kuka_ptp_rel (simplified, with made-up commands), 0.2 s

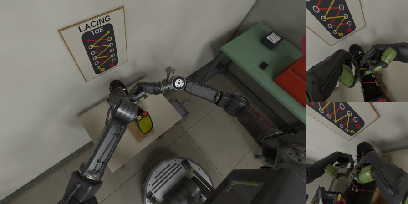R joints 48 32 -51 84 108 -36 42, 556 -3 189, -22 97 -11, 95 19 -25, 7, tips 15 33 125, 15 65 126, 6 44 75, -9 40 66, -22 39 59. L joints 76 24 -70 93 51 -78 68, 565 23 186, -4 -22 -97, -100 1 4, 0, tips 18 -36 106, 20 -50 108, 6 -44 67, -10 -41 60, -22 -40 54. Torso joints 233. Base. Camera 314 153 800, 27 -34 -90, -62 -78 11

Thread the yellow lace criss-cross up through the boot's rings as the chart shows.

R: PTP_REL {A1 3.04, A2 2.31, A3 -3.69, A4 3.35, A5 -6.44, A6 2.28, A7 5.84}
R: GRIP(14.8)
R: SET_middle({middle_x 0.2, middle_y 0.2, middle_z -1.0})
L: PTP_REL {A1 -0.22, A2 0.37, A3 -0.09, A4 0.92, A5 -0.86, A6 0.24, A7 0.52}
